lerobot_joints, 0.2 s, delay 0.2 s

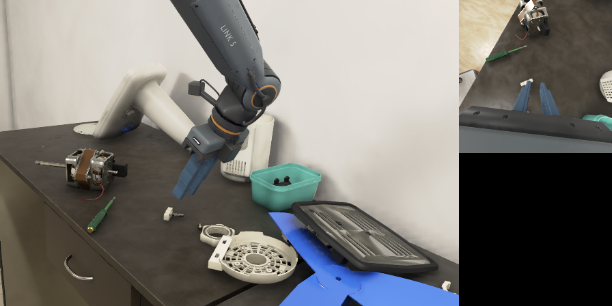R joints 31 50 80 36 55 70, 734 -243 59, 26 41 -87, 84 -54 0, 25. Torso joints 562. Camera -81 -346 413, 95 3 -31, 5 -100 8
{"j1.pos": 30.6, "j2.pos": 49.6, "j3.pos": 79.9, "j4.pos": 36.2, "j5.pos": 55.4, "j6.pos": 70.1, "grip.pos": 19, "t1.pos": 562.0}

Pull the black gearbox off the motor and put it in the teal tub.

{"j1.pos": 33.5, "j2.pos": 57.0, "j3.pos": 68.1, "j4.pos": 37.4, "j5.pos": 71.5, "j6.pos": 56.3, "grip.pos": 19, "t1.pos": 562.0}
